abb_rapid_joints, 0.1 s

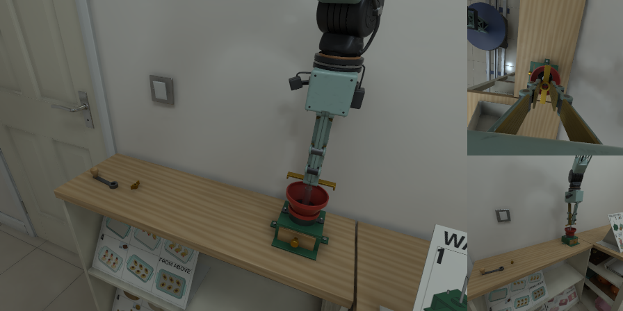R joints 25 36 96 0 49 -115, 755 -338 1059, 0 0 -100, 100 1 0, 27. Torso joints 144. Camera 176 -356 1395, 82 31 -49, 38 -92 5
MoveAbsJ [25.0,35.7,95.5,0.0,48.6,-115.3], vmax, fine, tool0;
g_MoveTo 26.9;
Set_torso [143.7];

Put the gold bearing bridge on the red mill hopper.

MoveAbsJ [24.9,36.5,96.0,0.0,47.4,-115.3], vmax, fine, tool0;
g_MoveTo 14.3;
